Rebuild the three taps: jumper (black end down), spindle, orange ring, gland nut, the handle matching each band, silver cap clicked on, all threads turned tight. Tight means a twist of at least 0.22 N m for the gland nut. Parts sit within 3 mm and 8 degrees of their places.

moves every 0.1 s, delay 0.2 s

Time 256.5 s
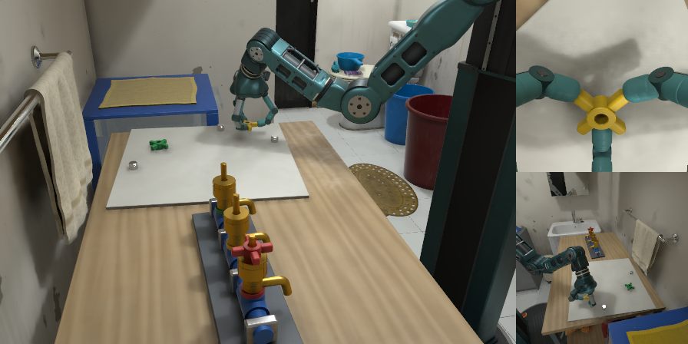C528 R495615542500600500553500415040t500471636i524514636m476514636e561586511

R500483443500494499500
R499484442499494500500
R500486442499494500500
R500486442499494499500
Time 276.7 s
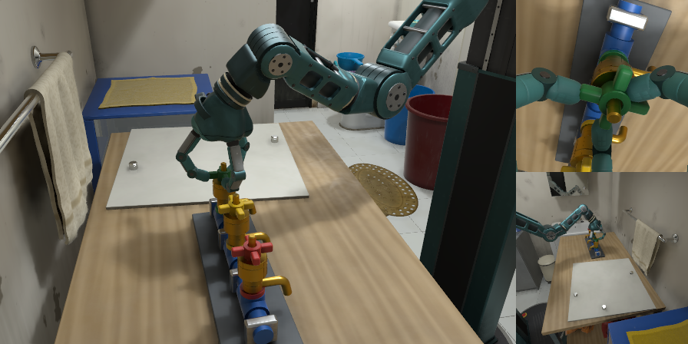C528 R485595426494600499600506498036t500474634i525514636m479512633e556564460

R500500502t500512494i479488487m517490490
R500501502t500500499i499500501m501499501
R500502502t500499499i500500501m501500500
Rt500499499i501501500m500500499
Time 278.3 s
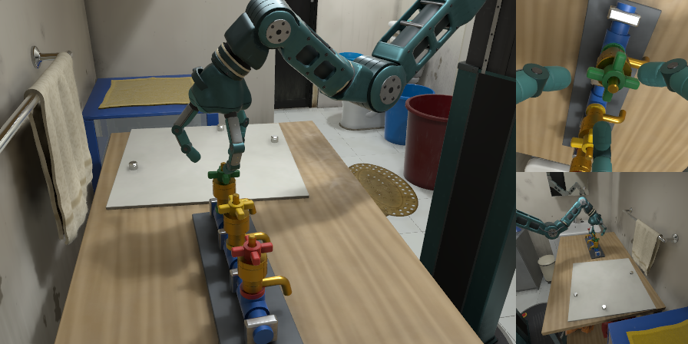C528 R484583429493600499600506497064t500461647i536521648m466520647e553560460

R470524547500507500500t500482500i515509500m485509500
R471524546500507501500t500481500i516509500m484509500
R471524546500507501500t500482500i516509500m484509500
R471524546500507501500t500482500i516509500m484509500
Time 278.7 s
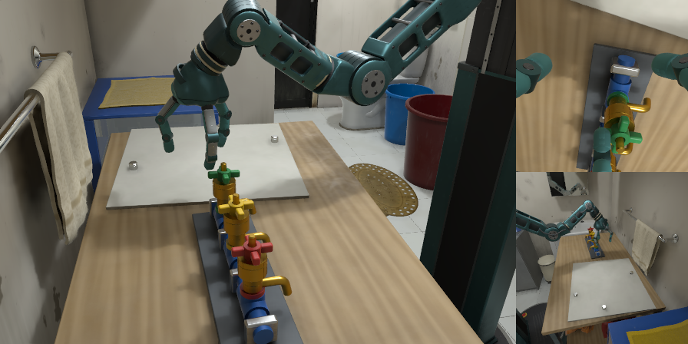C528 R471589448494600499599506486106t500438652i553531652m447531653e547560471

R471523546500507501500i512507500m487507500
R471524546500507501500t500492500i507504500
R471523546500507501500t500497500
R472522544500506502500
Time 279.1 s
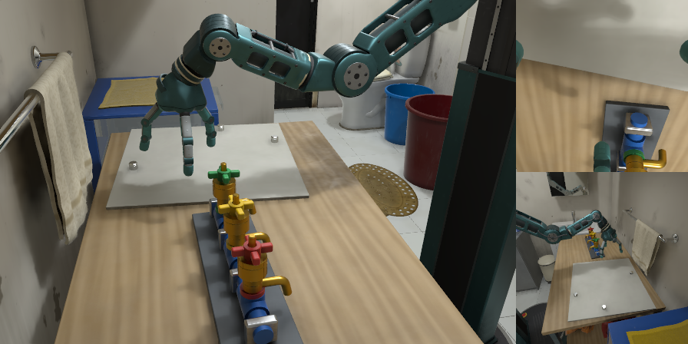C528 R459599467493600500597506477148t500418652i572541652m428542653e542557480

R477518536500505502500
R484513525500504501500
R491506513
R497502504
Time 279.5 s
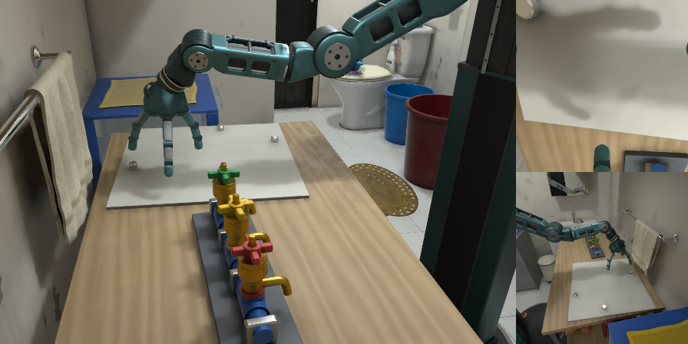C528 R450607483492600500595507469148t500416652i573542653m427542653e537551486

hold
hold
hold
R500510500
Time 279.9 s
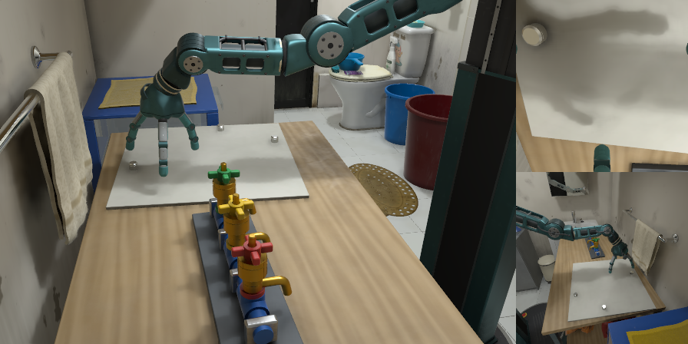C528 R448609486492600500594508468148t500416652i573542653m427542653e534547487

R500520499500500501500
R500522499
R501517499
R507508500
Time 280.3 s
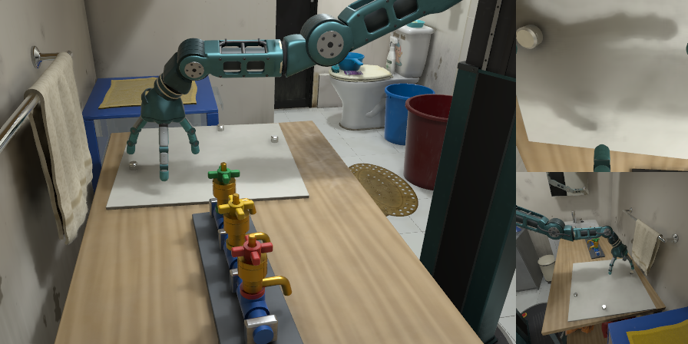C528 R448612486492600500594508468148t500416652i573542653m427542653e534547487

R516504500
R522501500
R525500500
R526500500
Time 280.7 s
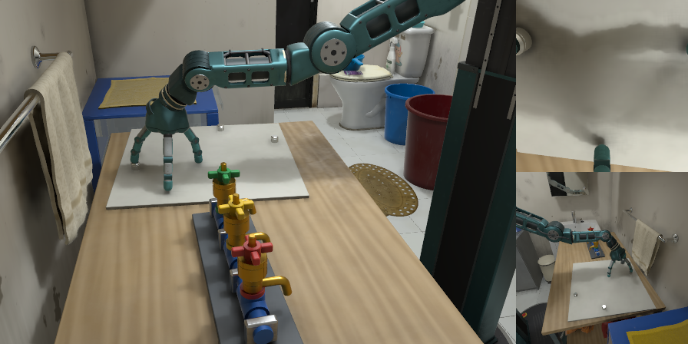C528 R451617486491600500594509467148t500415652i573542653m427542653e540557488

R525501500
R525500500
R525500501
R525501501
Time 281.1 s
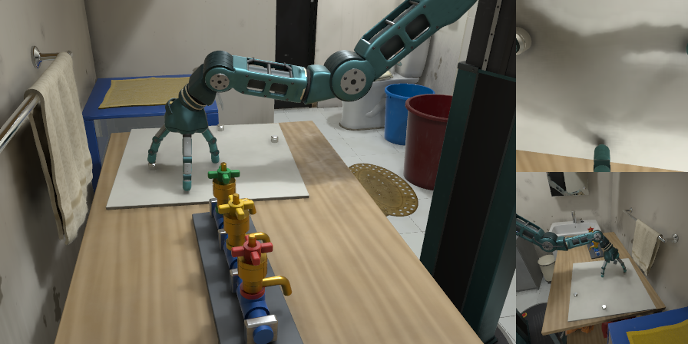C528 R461617486490600500594509468148t500415652i573542653m427542653e548566488

R524501501
R523500500
R520499500
R512492500
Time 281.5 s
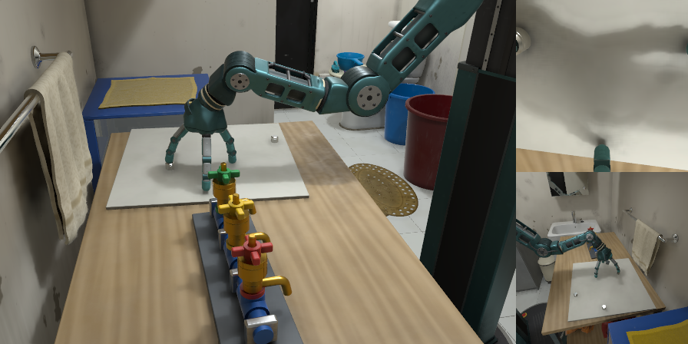C528 R471617486490600500594509468148t500415652i573542653m427542653e557574489

R505484500
R501479500
R500480500
R499486500
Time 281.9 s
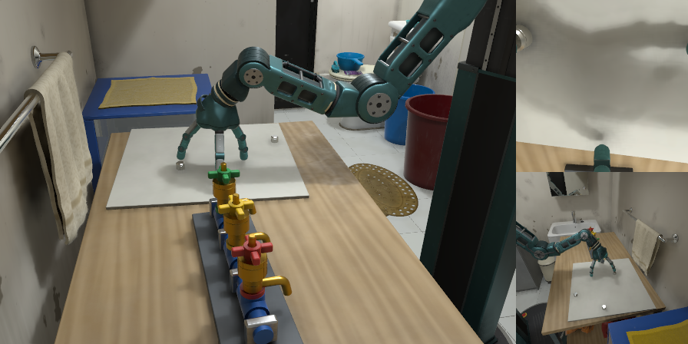C528 R477613486491600500594509468148t500415652i573542653m427542653e560577489

hold
hold
hold
R490502504500499499500t500506500i496498500m505497500
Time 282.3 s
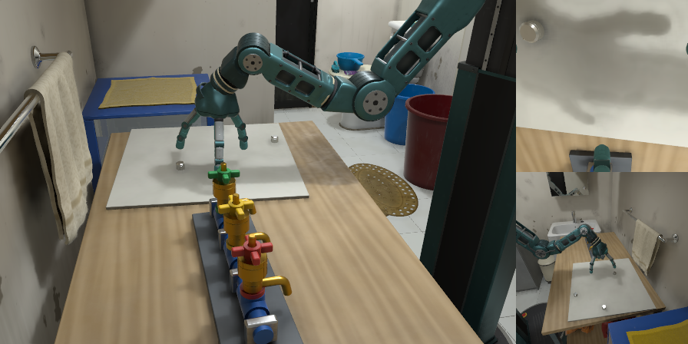C528 R476608486491600500594509468148t500415652i573542653m427542653e559576489

R478505508500496497500t500511500i491495500m509495500
R464507513500493495500t500512500i490494500m509495500
R457509514500492495500t500509500i491495499m509495499
R461508513500493496500t500506500i491495499m509495499
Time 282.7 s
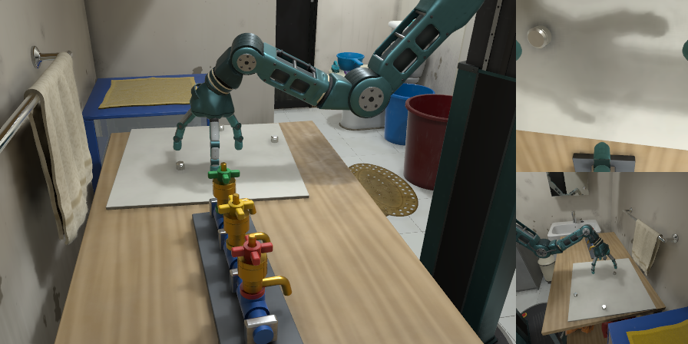C528 R471609488494600500596506471137t500424653i566538653m434538653e552570490

R472506510500494497500t500505500i490494500m509495500
R486502506t500505500i489494500m510494500
Rt500506500i489494500m510494500
R500500500t500507500i490494500m510494500
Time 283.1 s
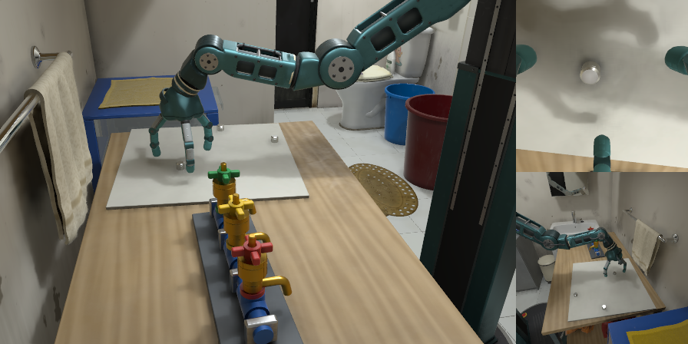C528 R457613493501600500598499480114t500433653i555532652m444532653e540556493

Rt500508500i489494500m510494500
Rt500509500i489494497m510494499
Rt500509500i490494493m510494495
Rt500509500i490494488m510494490
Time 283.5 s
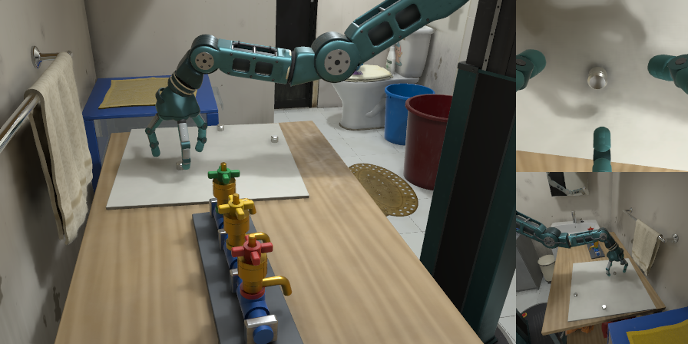C528 R456612493500600500598500480089t500441653i542524652m456525653e540557493

Rt500509500i490494487m511494485
Rt500512494i490494491m510494489
Rt500512490i491495496m509495494
Rt500511487i498499499m507496498
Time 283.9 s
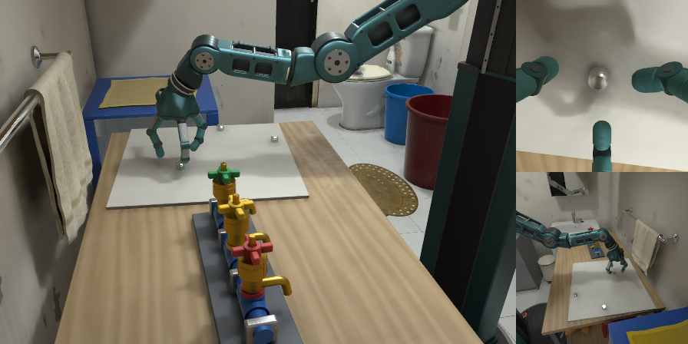C528 R456612493500600500598500480063t500451653i530517641m469518643e540557493

Rt500511489i496498499m504498499
Rt500510493m503498499
Rt500508497
Rt500506499
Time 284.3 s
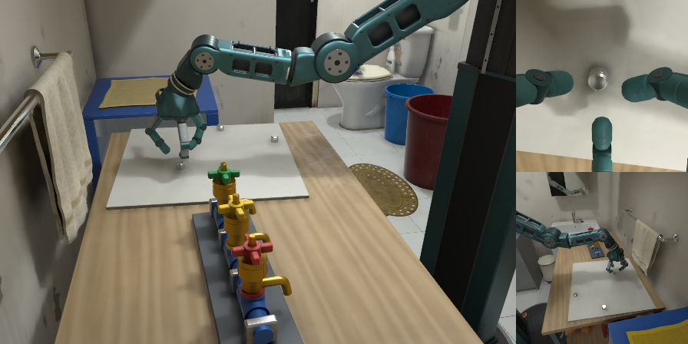C528 R456612493500600500598500480039t500468638i523513637m478513637e540557493

Rt500495503i497498499m503498499
Rt500500501i499500500m501500500
Rt500502499
Rt500505498
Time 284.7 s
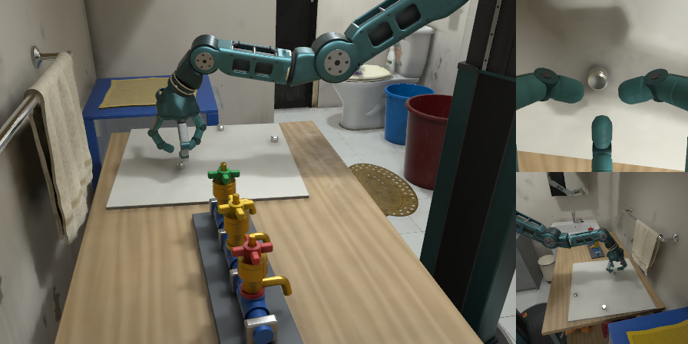C528 R456612493500600500598500480033t500472638i520511636m480511636e540557493

hold
hold
hold
hold
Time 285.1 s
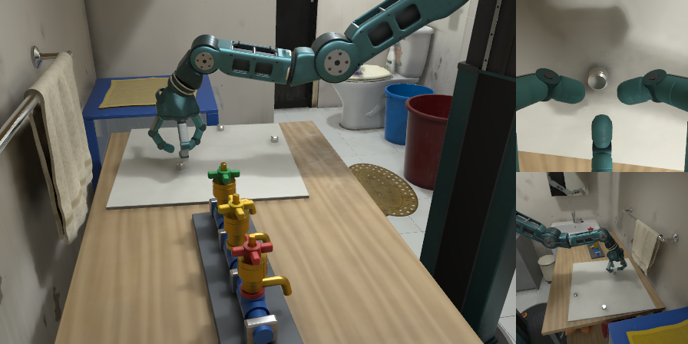C528 R456612493500600500598500480030t500476637i520511636m480512636e540557493

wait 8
R499509499
R497519499t500501500i499499500m501499500
R497524499501499500500t500505500i496498500m504498500
R498520500
R499513500t500505500i496498500m504498500
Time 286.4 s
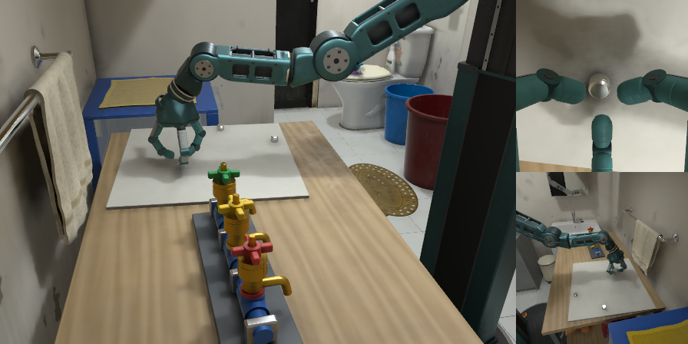C528 R456619493500600500598500481028t500477637i519511636m481511636e539555492

R500505500t500504500i496498500m504498500
Rt500504500i496498500m504498500
Rt500504500i496498500m504498500
Rt500502498i496497497m504498497
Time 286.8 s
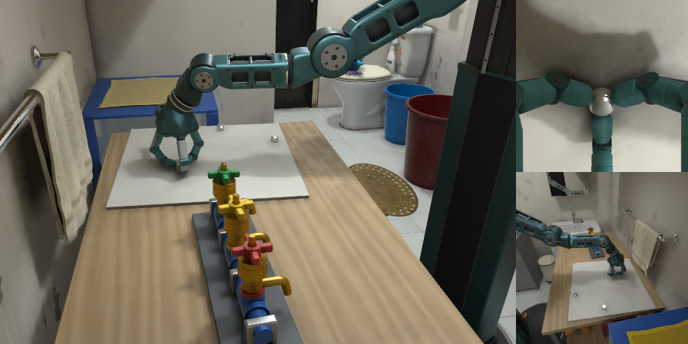C528 R455622493500600500598500481018t500483637i515509636m485509636e538554492

Rt500506494i490494491m510494491
Rt500511491i484491486m516491486
R500495500m515491488
R500487500i485491489
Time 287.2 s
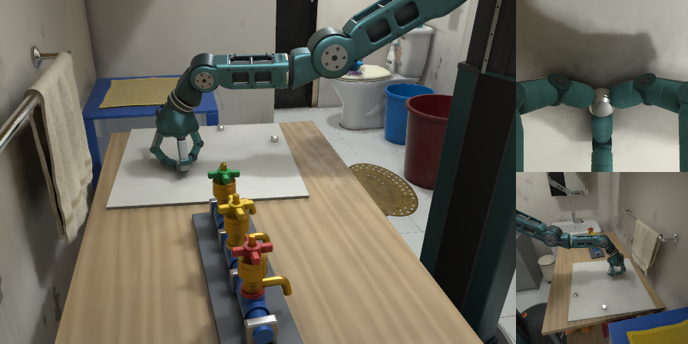C528 R455622493500600500598500481015t500484635i513508635m487508635e538554492

R500475499
R501464497
R504456489500498500500
R508453479500496499500
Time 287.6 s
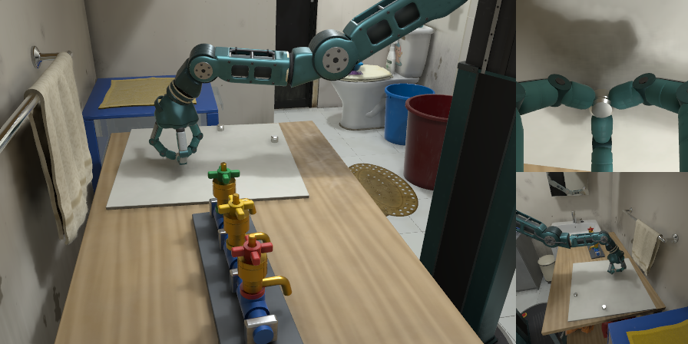C528 R455615493500600500598500481015t500484635i513508635m487508635e539555492

R513458467500494499500
R515465459500493499500
R518474452500492499500
R519480449500492500500
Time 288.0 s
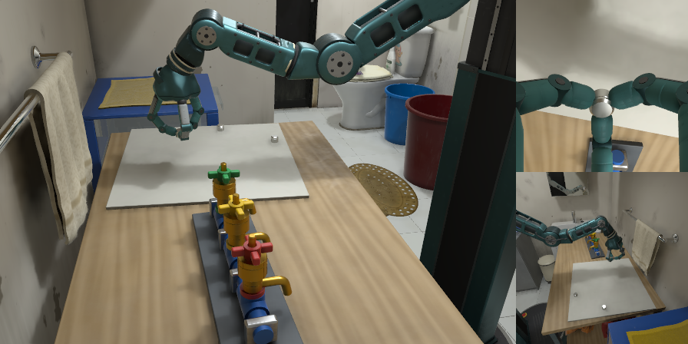C528 R459597483500600500599500487015t500484635i513508635m487508635e540556489

R520486448500491500500
R520489447500491499500
R520490447500491499500
R520492447499491500500
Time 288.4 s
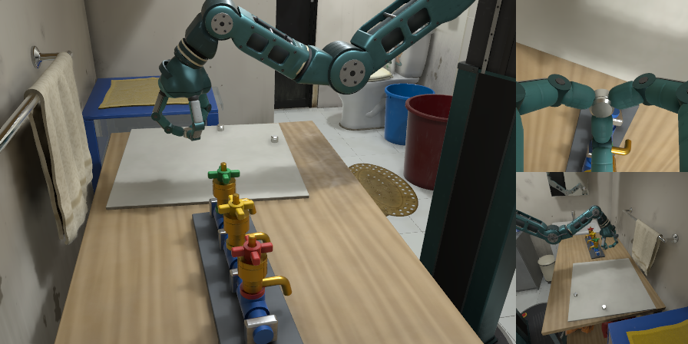C528 R468589459500600501600500501015t500484635i513508635m487508635e544558476

R520493446499491500500
R520493446500490500500
R520492446500490500500
R520492447500491499500
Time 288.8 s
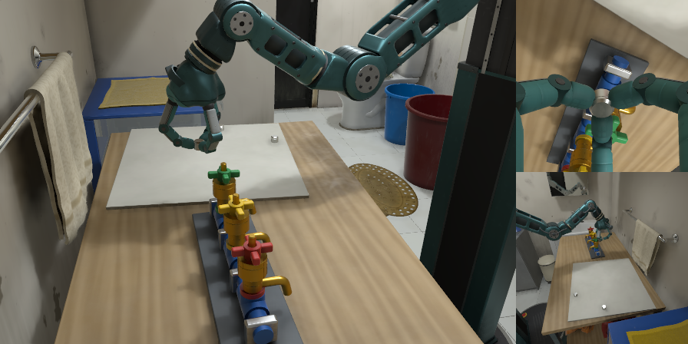C528 R475586440500600500599500512015t500484635i513508635m487508635e546558468

R520493447500491499500
R520492447499491500500
R520493447499491500500
R520492447499491500500
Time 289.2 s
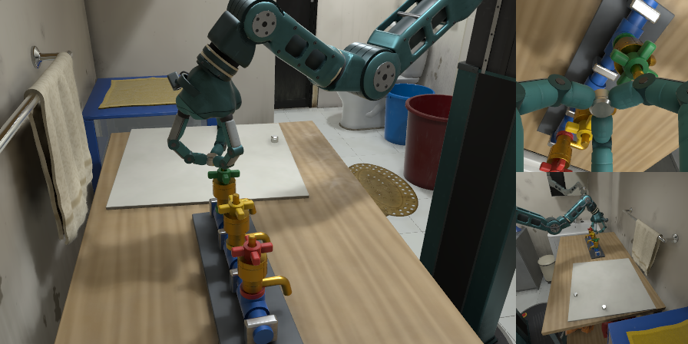C528 R485583415500600501596500527015t500484635i513508635m487508635e550553454

R520493447500491500500
R520493446500491500500
R520495447500491500500
R520499449499491500500
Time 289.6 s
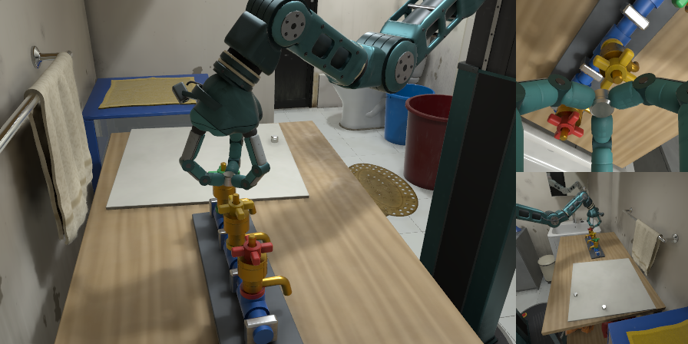C528 R493580393500600501592499539015t500484635i513508635m487508635e554544442

R515507461499493500500
R510513474499495500500
R504512489
hold
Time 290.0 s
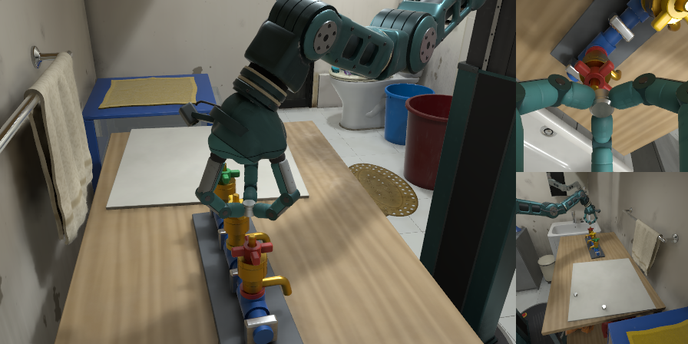C528 R499581377500600501588499548015t500484635i513508635m487508635e556536435

R499501500
hold
hold
hold
hold
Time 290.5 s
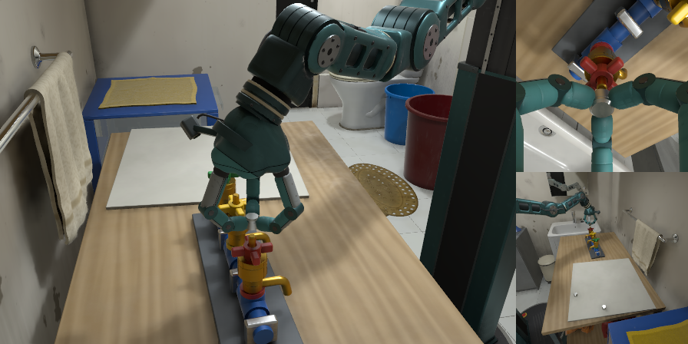C528 R500583375500600500587500549015t500484635i513508635m487508635e557535434

R500499500
Re500503499
R500499500e500506499
Re499509499
Re499510498
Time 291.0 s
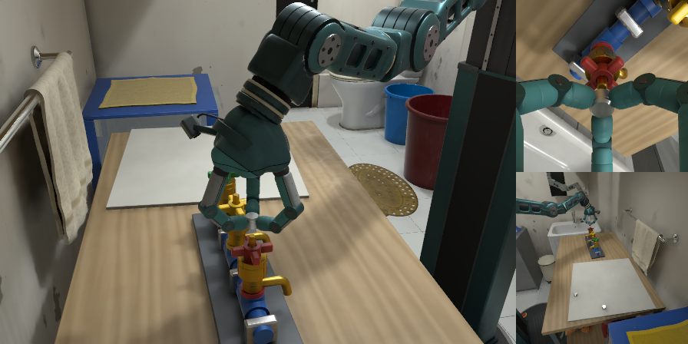C528 R500583375500600500587500549015t500484635i513508635m487508635e557535434

Re499510498
Re499509498
R500500500
Re500504499
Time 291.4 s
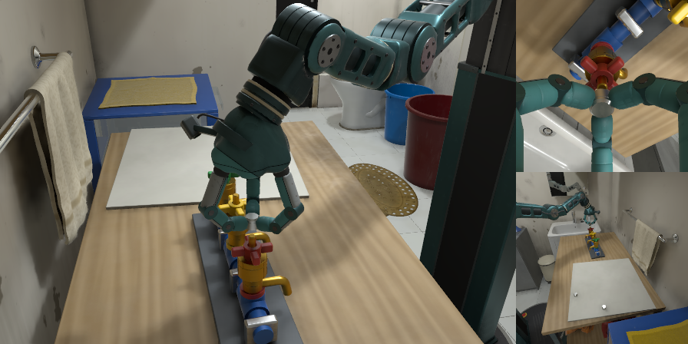C528 R500583375500600500587500549015t500484635i513508635m487508635e556540433

hold
hold
hold
hold
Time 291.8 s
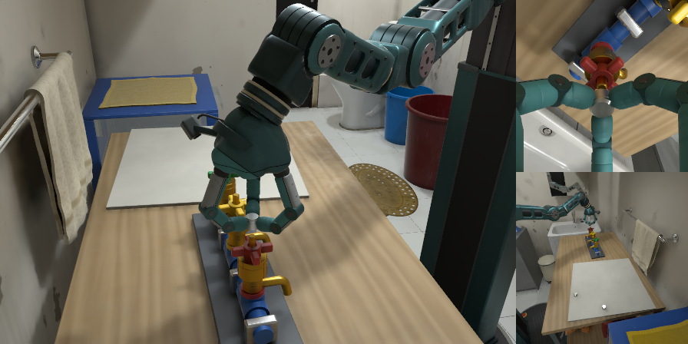C528 R500583375500600500587500549015t500484635i513508635m487508635e556541433

R500504501501500500500
R500507501t500516488i477487478m522487479
R500509501501500500500t500522481i471483467m529483468
R500510500t500523481i471483466m529483467
R500510500
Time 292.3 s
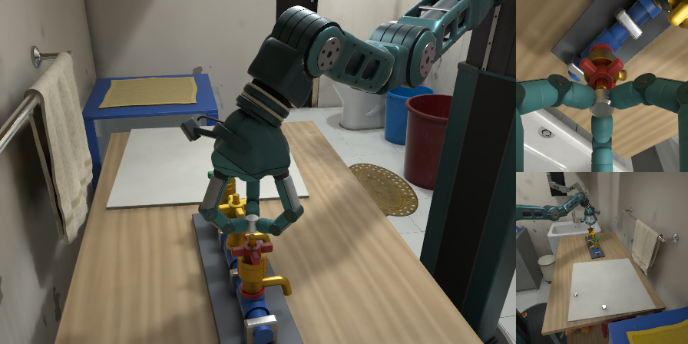C528 R500584376500600501587499549015t500484635i513508635m487508635e556541433

R500511500t500523480i470483465
R500512500
R500512500
R500513501
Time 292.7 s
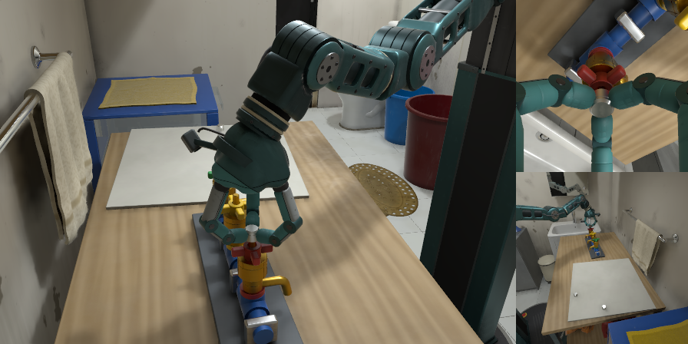C528 R500589376500600501587499549015t500485635i513508635m487508635e557543433

R500517501
R500518501
Rt500523479i470483466
hold
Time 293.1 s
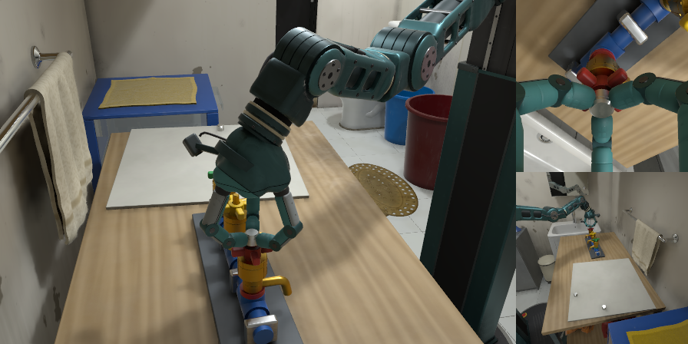C528 R499590376499600500587501549015t500485635i514508635m486508635e557543433

hold
R500509500t500513491i482490486m518490486
R500503500t500500501i499499500m501499500
R500502500t500499500i500500501m500500501
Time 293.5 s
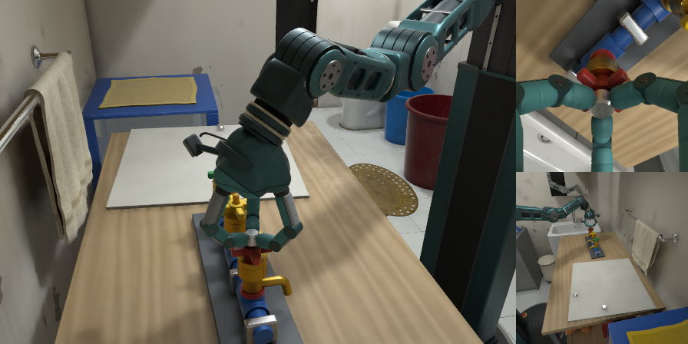C528 R499590376499600500587501549015t500485635i514508635m486508634e557544433

Rt500498500i501501500m499501500
Rt500497500i501501500m499501500
Rt500497500i502501500m498501500
Rt500496500i503502500m497502500
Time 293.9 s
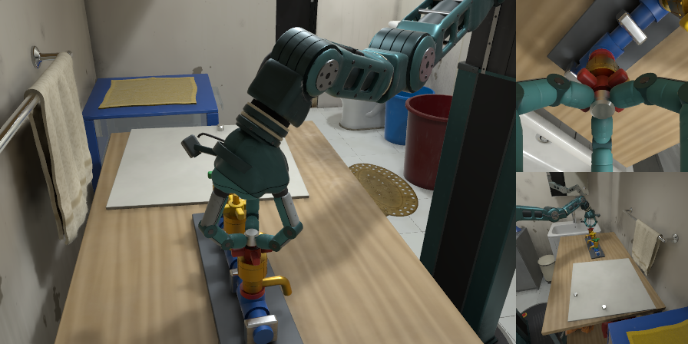C528 R499590376500600501587499549018t500483635i515508636m485509635e557543433

R500499500
R500494500i503502500
R500488500t500499501m498501501
R500484500499500500500i501501501
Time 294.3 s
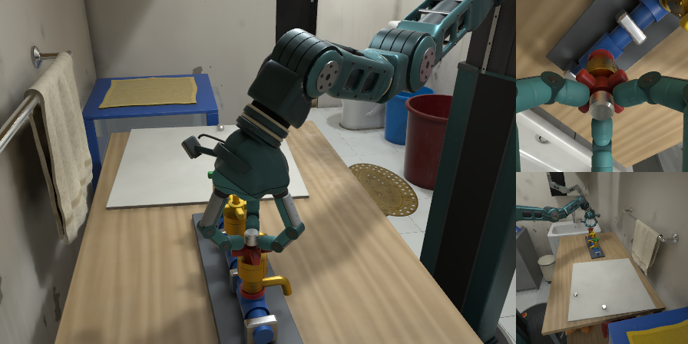C528 R499590376500600501587499549024t500479635i517510636m483510635e557543433

R500485500
R500491500499500501500
hold
hold
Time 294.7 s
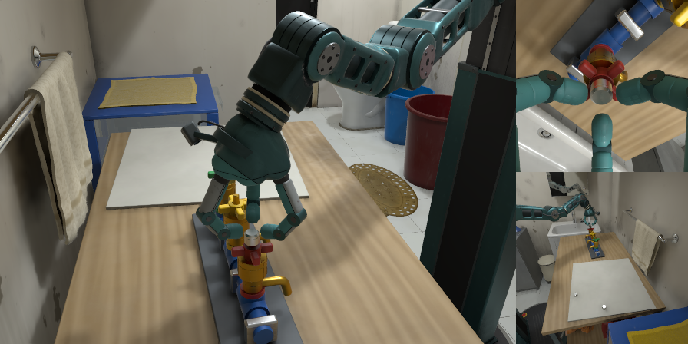C528 R500584376500600500587500549027t500478636i519511636m481511636e556542433

Rt500503500i498499500m502499500
Rt500505500i496497500m504498500
Rt500505500
Rt500504500i496497500m504498500
